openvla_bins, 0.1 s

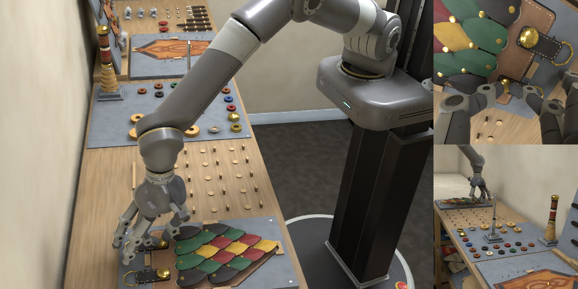R -128 212 1096, -5 83 56, -87 24 -43, 6, tips 0 -15 172, 30 95 177, 0 15 176, -30 95 176. Base. Camera 861, 2 -81 -59

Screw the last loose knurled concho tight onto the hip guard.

128 128 128 127 153 146 0 128 128 128 128 128 128 128 128 128 128 128 128 128 128 128
